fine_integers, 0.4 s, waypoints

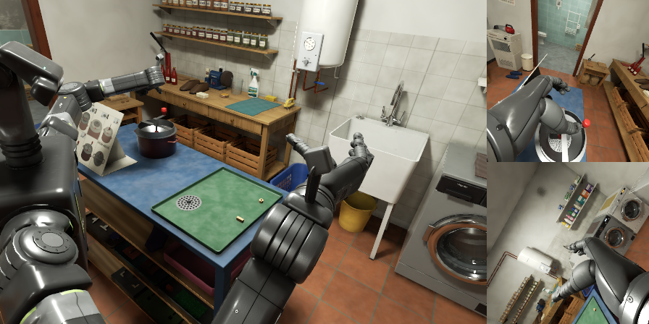R 488 -332 1399, 35 92 15, 93 -36 1, 96, tips 15 -12 123, 21 106 124, 4 106 125, -13 107 122, -28 104 102. L 393 735 1201, 46 62 -63, 77 -63 -6, 75, tips 15 -2 124, 24 -91 126, 7 -92 125, -10 -40 66, -22 -39 59. Base. Camera 149 -656 1591, 43 76 -48, 89 -45 8
48816,-33184,139896,-13377,-9265,-15660,9600,1496,-1204,12306,2111,10566,12424,396,10634,12532,-1254,10670,12162,-2814,10437,10222,39266,73474,120080,-22857,-10498,-10446,7467,1467,-194,12417,2380,-9125,12560,657,-9197,12535,-987,-4011,6580,-2153,-3942,5944,0,0,0

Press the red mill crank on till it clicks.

48929,-33220,139853,-13390,-9242,-15658,9600,1492,-1200,12307,2112,10562,12425,393,10631,12533,-1256,10666,12164,-2815,10435,10224,39089,73220,120724,-22816,-10487,-10528,7439,1474,-203,12420,2377,-9143,12558,653,-9248,12535,-992,-4004,6547,-2112,-3872,5868,35,34,2
